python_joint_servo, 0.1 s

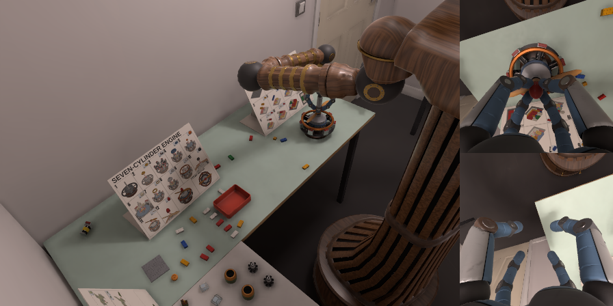R joints 77 67 -105 120 62 -90 6, 529 -360 928, 0 0 -100, 77 64 0, 83, tips 0 -51 178, 52 0 179, 0 51 178, -52 0 179. L joints 27 77 -105 113 72 -82 43, 536 -7 957, 0 0 -100, -69 73 0, 22, tips 0 20 178, 21 -1 179, 0 -21 178, -20 0 178. Torso joints 445. Base. Camera -408 981 1965, 64 -32 -70, -52 -85 -9
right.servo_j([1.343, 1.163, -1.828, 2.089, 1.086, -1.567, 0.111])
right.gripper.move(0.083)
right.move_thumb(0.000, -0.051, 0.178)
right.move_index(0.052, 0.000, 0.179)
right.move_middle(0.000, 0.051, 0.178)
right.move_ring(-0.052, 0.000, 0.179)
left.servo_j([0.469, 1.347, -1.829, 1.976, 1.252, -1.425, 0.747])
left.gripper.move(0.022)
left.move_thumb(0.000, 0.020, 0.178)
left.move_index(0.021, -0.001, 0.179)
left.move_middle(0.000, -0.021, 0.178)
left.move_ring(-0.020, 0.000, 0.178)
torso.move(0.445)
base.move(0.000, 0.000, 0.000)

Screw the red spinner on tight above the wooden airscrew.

right.servo_j([1.344, 1.164, -1.827, 2.091, 1.088, -1.568, 0.112])
right.move_middle(0.000, 0.050, 0.178)
left.servo_j([0.456, 1.397, -1.859, 1.977, 1.285, -1.377, 0.342])
left.gripper.move(0.007)
left.move_thumb(0.000, 0.006, 0.170)
left.move_index(0.000, 0.000, 0.166)
left.move_middle(0.001, 0.000, 0.165)
left.move_ring(0.001, 0.000, 0.167)
torso.move(0.443)
